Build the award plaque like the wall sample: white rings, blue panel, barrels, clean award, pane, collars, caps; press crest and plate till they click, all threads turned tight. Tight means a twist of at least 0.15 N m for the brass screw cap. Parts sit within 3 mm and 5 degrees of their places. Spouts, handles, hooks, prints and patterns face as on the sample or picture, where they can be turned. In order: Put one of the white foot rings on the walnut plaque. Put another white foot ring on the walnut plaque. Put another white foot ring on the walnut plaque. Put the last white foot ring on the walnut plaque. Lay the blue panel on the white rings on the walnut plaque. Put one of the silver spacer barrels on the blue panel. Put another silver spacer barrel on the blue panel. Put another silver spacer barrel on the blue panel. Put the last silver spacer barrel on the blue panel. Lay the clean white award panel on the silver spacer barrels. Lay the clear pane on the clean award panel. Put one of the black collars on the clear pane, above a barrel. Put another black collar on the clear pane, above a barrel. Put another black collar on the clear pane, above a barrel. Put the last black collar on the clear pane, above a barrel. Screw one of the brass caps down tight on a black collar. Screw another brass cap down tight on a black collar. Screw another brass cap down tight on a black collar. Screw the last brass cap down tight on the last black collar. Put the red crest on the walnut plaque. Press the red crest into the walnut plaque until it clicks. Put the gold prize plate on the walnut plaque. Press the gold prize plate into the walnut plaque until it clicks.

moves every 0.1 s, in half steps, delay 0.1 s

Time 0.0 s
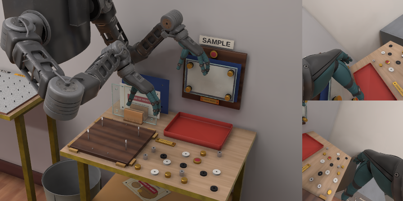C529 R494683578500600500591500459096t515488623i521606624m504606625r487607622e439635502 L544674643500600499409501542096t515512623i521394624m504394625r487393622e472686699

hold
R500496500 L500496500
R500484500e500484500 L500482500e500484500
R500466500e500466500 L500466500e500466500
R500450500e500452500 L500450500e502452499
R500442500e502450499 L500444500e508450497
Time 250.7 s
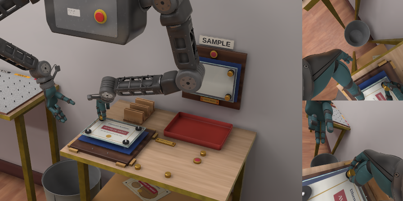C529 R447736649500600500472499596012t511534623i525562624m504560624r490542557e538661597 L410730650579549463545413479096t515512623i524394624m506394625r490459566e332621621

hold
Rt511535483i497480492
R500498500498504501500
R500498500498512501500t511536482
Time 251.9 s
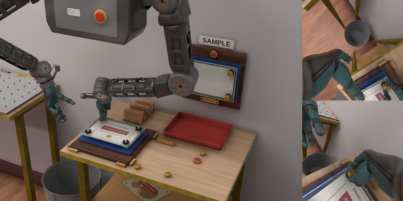C529 R447736649500600500498500600014t512533623i522563625m504561624r490543556e531663593 L410730650579549463545413479096t515512623i524394624m506394625r490459566e332621621

hold
hold
hold
hold
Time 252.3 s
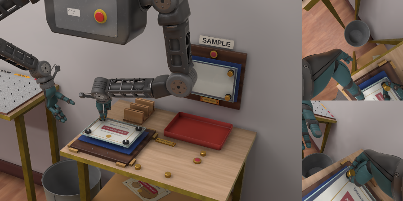C529 R447736649499600500503500600014t512533623i522563625m504561624r490543556e530663592 L410730650579549463545413479096t515512623i524394624m506394625r490459566e332621621

hold
hold
hold
hold
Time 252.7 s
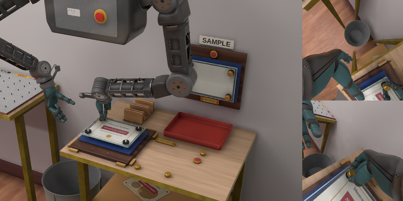C529 R447736649499600500503500600014t513533623i522563625m504561624r490543556e530663592 L410730650579549463545413479096t515512623i524394624m506394625r490459566e332621621

hold
Rt510536483i499481492m501484492
Rt505518494i499490497m501492497
Rt499500500i499500500m499500500
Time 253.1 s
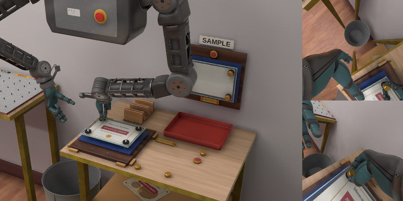C529 R447736649499600500503500600014t514533623i523563625m505561624r490543556e530663592 L410730650579549463544413479096t515512623i524394624m506394625r490459566e332621621

Rt499498500i499503500m499502500
R500500500t500496500i499504500m499505500
Rt501492500i500507500m501509500r500499503
Rt502492500r500498506
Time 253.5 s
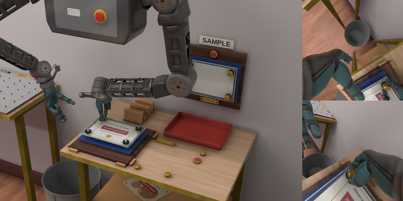C529 R447736649499600500503500600022t513528624i522567625m504564625r490543556e530663592 L410730650579549463545413479096t515512623i524394624m506394625r490459566e332621621

Rt502496500i501502500m502504500r500498507
Rr500499505
R500494500i501499500r500499504
R500484500i501500500
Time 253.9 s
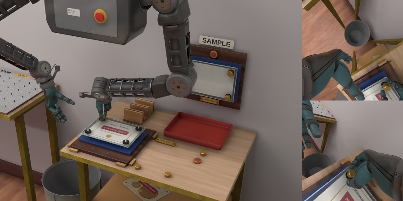C529 R447736649499600500503500600032t515523624i523570625m506570625r490541564e530663592 L410730650579549463545413479096t515512623i524394624m506394625r490459566e332621621

R500472500
R502466499
R517468479500502500500
R542480453500504500500e544490469
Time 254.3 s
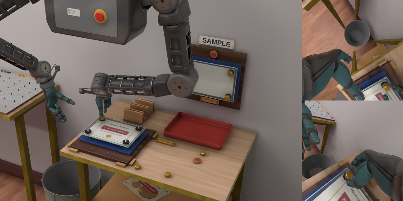C529 R447730648499600500503500600032t515523624i524570625m506570625r490540566e531663591 L410730650579549463545413479096t515512623i524394624m506394625r490459566e332621621

R563492427499506498500e560484454
R571498418500506500500e567478446
R571500415500508500500e566472442
R573502414500508500500e563466441
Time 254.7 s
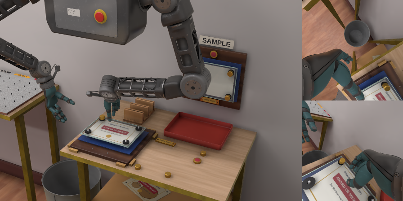C529 R459728635499600500507500600032t515523624i524570625m506570625r490540566e542660583 L410730650579549463545413479096t515512623i524394624m506394625r490459566e332621621

R571500415500506500500e560462444
R571500415500506500500e560458447
R571500415500506500500e557454449
R572500417499506498500e554450452
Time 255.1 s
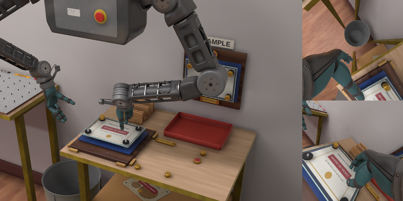C529 R474728618499600500512501599032t515523624i524570625m506570625r490540566e555652572 L410730650579549463544413479096t515512623i524394624m506394625r490459566e332621621

R572500417499506498500e550448454
R571500415500508500500e547444456
R571504415500508500500e542444460
R571508415500506500500e539446465
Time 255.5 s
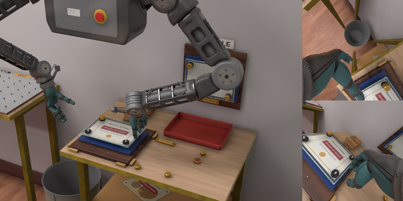C529 R488728601499600500517501599032t515523624i524570625m506570625r490540566e565642562 L410730650579549463545413479096t515512623i524394624m506394625r490459566e332621621

R572518417502506499500e533452470
R571526418500506500500e525458476
R566536419500506500500e515468481
R566542422499508498500e509478486
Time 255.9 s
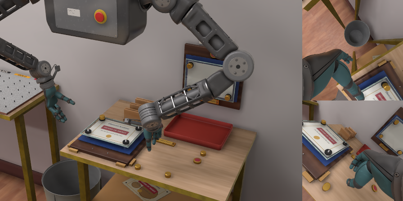C529 R503732584499600500521501598032t515523624i524570625m506570625r490540566e572632556 L410730650579549463545413479096t515512623i524394624m506394625r490459566e332621621

R563544424499508498500
R563544427500506500500
R552536440500504500500
R537526456500504500500
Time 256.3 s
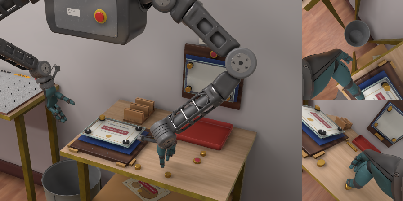C529 R516741570499600500525500597032t515523624i524570625m506570625r490540566e573628553 L410730650579549463545413479096t515512623i524394624m506394625r490459566e332621621

R520514477
hold
R502502499
hold
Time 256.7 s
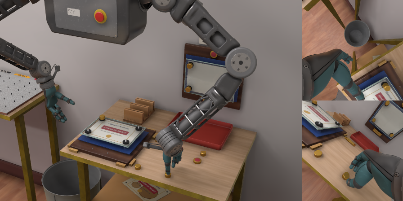C529 R520743565499600500527500596032t515523624i524570625m506570625r490540566e573628552 L410730650579549463545413479096t515512623i524394624m506394625r490459566e332621621

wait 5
R496510501
R492522503
R492530503
R495530504t500503500i500496500m500496500
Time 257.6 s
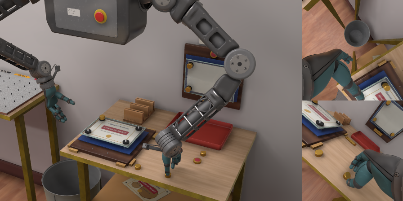C529 R519745565499600500527500596032t515523624i524570625m506570625r490540566e572630553 L410730650579549463545413479096t515512623i524394624m506394625r490459566e332621621

R498524501
R500518500t500503500i500496500
Rt500503500i500495500m500496500
hold
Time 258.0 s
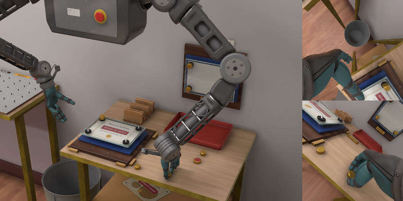C529 R518750566499600500527500596025t515526624i524566625m506566625r490540566e569633553 L410730650579549463545413479096t515512623i524394624m506394625r490459566e332621621

Rt500503501i500495500m500496501
Rt500503501i500495500m500496501
Rt500504500i500494500m500498500
Rt500502499i499498499
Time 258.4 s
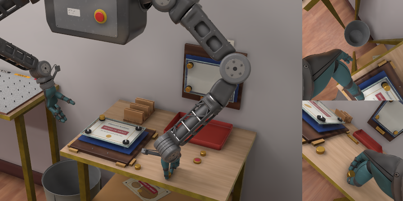C529 R518750566499600500527500596019t515528625i524563626m506562626r490540566e569633553 L410730650579549463545413479096t515512623i524394624m506394625r490459566e332621621

Rt500507498i499497498m500497498r500500499
Rt501511497i499495498m500495498r500500497
Rt501511497
R500494500t501511497i499494499m500494498r500500497
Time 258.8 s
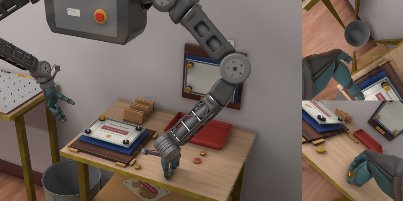C529 R518750566499600500527500596017t515529624i524562625m506562625r490540564e569633553 L410730650579549463545413479096t515512623i524394624m506394625r490459566e332621621

R495484504500496500500r500500497
R479472516500486500500
R463462528500474500500r500501497e519486511
R449454539500464500500e521486514
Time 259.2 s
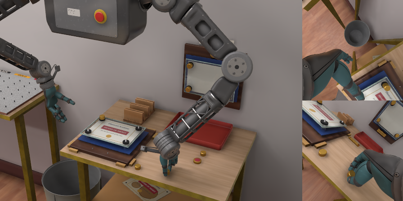C529 R516747568499600500521500598016t515530624i524561626m506561625r490540560e570632553 L410730650579549463544413479096t515512623i524394624m506394625r490459566e332621621

R444450543500460500500r500501497e521484514
R442448542500460500500
R440450541500460500500
R440454543500460500500r500501499
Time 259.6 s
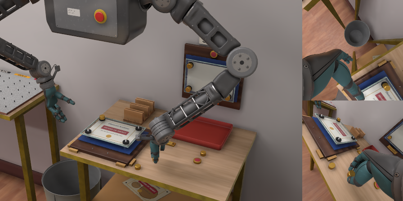C529 R504737576500600499494501600016t515530624i524561626m506561625r490541557e574629556 L410730650579549463545413479096t515512623i524394624m506394625r490459566e332621621

R438458545501458502500
R437464546501458502500
R435474547500460500500e500518530
R432484549500460500500e494530538
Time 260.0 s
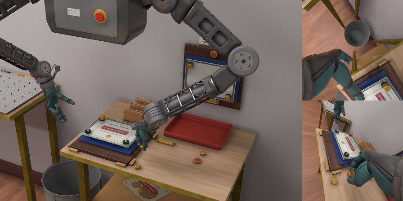C529 R492729584500600500466500594016t515530624i524561626m506561625r490542556e576628558 L410730650579549463545413479096t515512623i524394624m506394625r490459566e332621621

R429492552500460500500e488538544
R428496550498458501500e485542549
R428498550498458501500e481544560
R429500552501460502500e479546571
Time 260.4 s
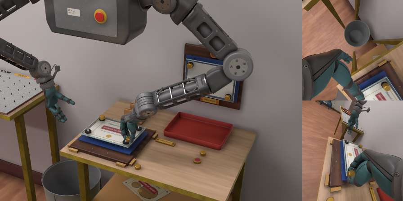C529 R478727594500600499441501581016t515530624i524561626m506561625r490542556e574635567 L410730650579549463545413479096t515512623i524394624m506394625r490459566e332621621

R429500552501460502500
R428500550500460500500
R427498553500458500500
R428500550500458500500e459530614
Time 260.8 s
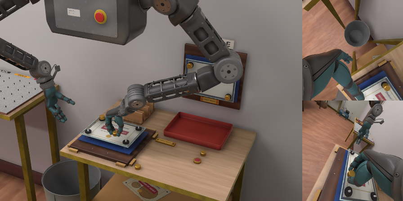C529 R463727604500600500421500561016t515530624i524561626m506561625r490542556e569644582 L410730650579549463545413479096t515512623i524394624m506394625r490459566e332621621

R429500552500460500500e454520624
R429500552498460501500
R429500552498460501500
R429500552500460500500
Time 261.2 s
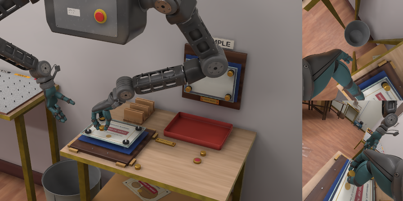C529 R449728614500600500407500536016t515530624i524561626m506561625r490542556e559649606 L410730650579549463545413479096t515512623i524394624m506394625r490459566e332621621

R431498548500462500500
R444498538497468500500e438484590
R461500528497476500500e457490553
R480500513e479498521
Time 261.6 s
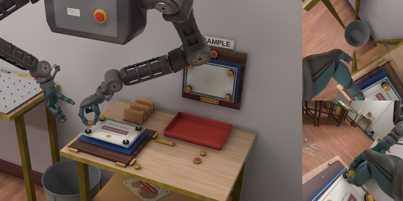C529 R436728623500600499401500513016t515530624i524561626m506561625r490542556e546647628 L410730651579549463545413479096t515512623i524394624m506394625r490459566e332621621

hold
hold
hold
hold
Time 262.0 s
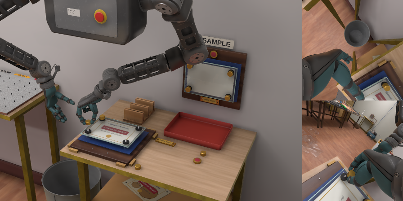C529 R435728624500600499400500509016t515530624i524561626m506561625r490542556e543647631 L410730650579549463545413479096t515512623i524394624m506394625r490459566e332621621

R500500500
Rt501511497i498494497r500501499
Rt501513496i498493497m500493497e497492512
Re492484526
Rt501513497e490480533
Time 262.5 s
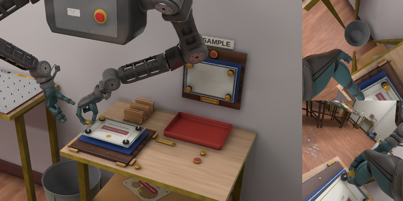C529 R435728624500600499400500510016t515530624i523561625m506561625r490543556e543646631 L410730650579549463545413479096t515512623i524394624m506394625r490459566e332621621

R500506497498500504500
R500516493495500506500
R503522490493500508500e505510484
R501520494e505512481
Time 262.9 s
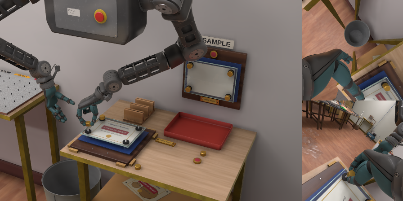C529 R435730623498600497400498510016t515530624i523561625m506561625r490543555e542644634 L410730650579549463545413479096t515512623i524394624m506394625r490459566e332621621

R500516497498498504500e504512479
R498512497e501512482
R499512498502500499500e499512483
R500512500e498514481
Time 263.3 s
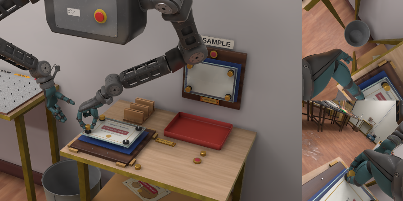C529 R435733622495600495400496509016t515530624i523561625m506561625r490543555e543647631 L410730650579549463545413479096t515512623i524394624m506394625r490459566e332621621

R499510498505500494500e497516477
R499510498507502492500e497518472
R498506497505516494500e500528447
R499504498503536498500
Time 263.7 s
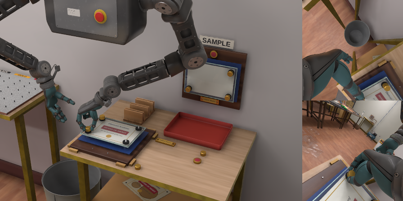C529 R434735622499600499401499510016t515530624i523561625m506561625r490543555e542650626 L410730650579549463545413479096t515512623i524394624m506394625r490459566e332621621

R499502498502564499500
R500502497502588499500e487552331
R500502497500604500500
R502502499500608500500e439528341
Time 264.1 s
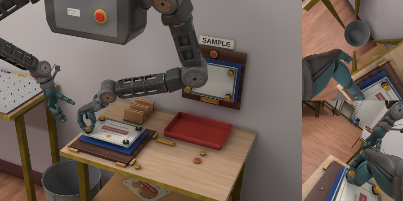C529 R434735622500600500416500554016t515530624i523561625m506561625r490543555e542658602 L410730650579549463545413479096t515512623i524394624m506394625r490459566e332621621

R502502496502610499500
R500502497502610499500e405508396
R500504497502610499500
R500502497502610499500
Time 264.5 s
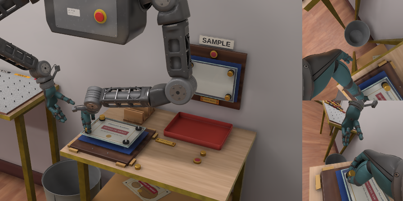C529 R434735623499600500475500597016t515530624i524561625m506562625r490543555e528662575 L410730650579549463545413479096t515512623i524394624m506394625r490459566e332621621

R500502497500610497500e382492457
R500502497499610498500
R499502498500610500500e386486502
R500502497500608500500e398486528
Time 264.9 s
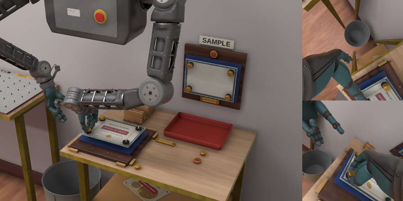C529 R434735623499600500548501587016t516531624i524562625m506561625r490543555e506661565 L410730651579549463545413479096t515512623i524394624m506394625r490459566e332621621

R499502498499594498500e421490545
R499502498499574498500e446494548
R500502497499544498500
hold
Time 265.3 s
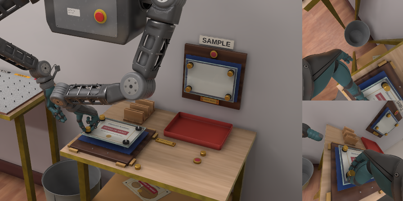C529 R434735623500600500589500545016t516531624i524562625m506561625r490543555e490659571 L410730651579549463545413479096t515512623i524394624m506394625r490459566e332621621

hold
R499502498500500500500
hold
hold
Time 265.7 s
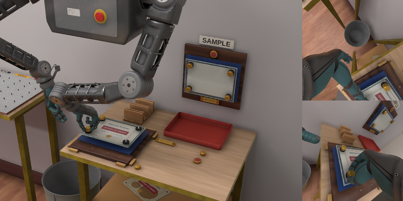C529 R434735623500600500591500541016t516530624i524562625m506561625r490543555e488659573 L410730651579549463545413479096t515512623i524394624m506394625r490459566e332621621

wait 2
Rt499513496i499493499
hold
R502502499t499508498i500496499m500496499
R507504502t500502500i500499499m500499500
R511506511500496503500t500498500i499502499m500501500
R508504534501482502500t500497500i499504500m500504500e521512521
R510502553500470500500t500496499i500507500m500509500r500499501
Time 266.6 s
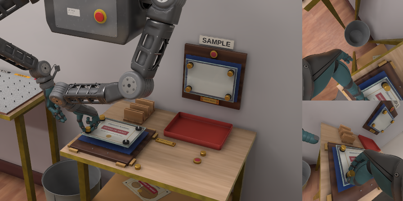C529 R435735623500600500591500542018t516527625i524562625m506560624r490543555e489659573 L410730650579549463545413479096t515512623i524394624m506394625r490459566e332621621

R527500555500462500500t501499499i500506500m500508500r500499505
R541500531500462500500i500504500r500497506
R536500495501460502500r500498507
R518500471500462500500t498500500r500499505
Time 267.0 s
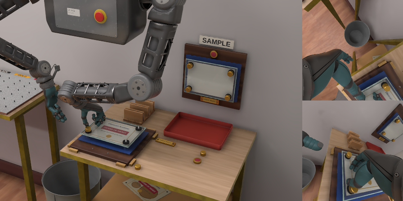C529 R440736632500600500579500561031t517523624i524569625m506569625r490541560e498662576 L410730651579549463545413479096t515512623i524394624m506394625r490459566e332621621

R498500461500462500500r500500504
R480502465500462500500t495495501
R463502478500460500500t497491502
R452500496501460502500t500489502e504504522
